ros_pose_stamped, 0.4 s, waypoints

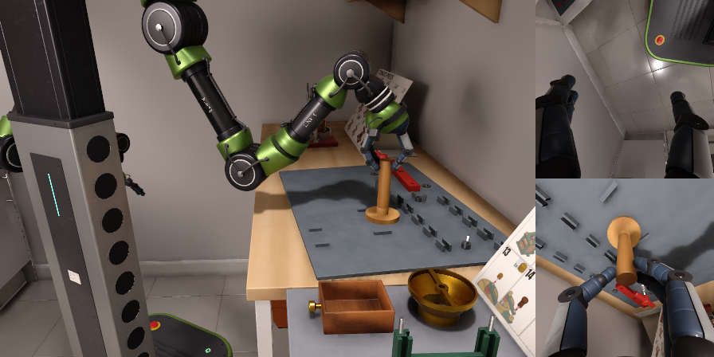R 205 -706 1029, 25 1 -97, -2 100 0, 22, tips 0 -20 146, 12 19 147, -12 20 147. L 191 220 747, 30 0 -95, -95 0 -30, 126, tips 0 75 145, 12 -74 147, -12 -74 147. Base. Camera -684 -927 1339, 80 49 -36, 51 -86 -4
right_pose: {position: {x: 0.2054, y: -0.7057, z: 1.0295}, orientation: {x: -0.011, y: 0.992, z: 0.004, w: 0.128}}
right_gripper: {position: 0.0223}
right_thumb: {thumb_x: 0.0000, thumb_y: -0.0198, thumb_z: 0.1458}
right_index: {index_x: 0.0115, index_y: 0.0193, index_z: 0.1467}
right_middle: {middle_x: -0.0115, middle_y: 0.0199, middle_z: 0.1473}
left_pose: {position: {x: 0.1906, y: 0.2203, z: 0.7467}, orientation: {x: -0.698, y: 0.700, z: -0.106, w: 0.108}}
left_gripper: {position: 0.1261}
left_thumb: {thumb_x: 0.0000, thumb_y: 0.0751, thumb_z: 0.1454}
left_index: {index_x: 0.0115, index_y: -0.0740, index_z: 0.1466}
left_middle: {middle_x: -0.0115, middle_y: -0.0740, middle_z: 0.1466}
base: {forward: 0.0000, left: 0.0000, turn_left: 0.000}

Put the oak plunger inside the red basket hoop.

right_pose: {position: {x: 0.2065, y: -0.7059, z: 1.0341}, orientation: {x: -0.014, y: 0.991, z: 0.001, w: 0.131}}
right_gripper: {position: 0.0030}
right_thumb: {thumb_x: 0.0000, thumb_y: 0.0077, thumb_z: 0.1316}
right_index: {index_x: 0.0115, index_y: -0.0019, index_z: 0.1373}
right_middle: {middle_x: -0.0115, middle_y: -0.0030, middle_z: 0.1369}
left_pose: {position: {x: 0.1912, y: 0.2206, z: 0.7464}, orientation: {x: -0.698, y: 0.700, z: -0.106, w: 0.107}}
left_index: {index_x: 0.0115, index_y: -0.0741, index_z: 0.1465}
left_middle: {middle_x: -0.0115, middle_y: -0.0741, middle_z: 0.1465}
base: {forward: -0.0001, left: 0.0000, turn_left: 0.000}
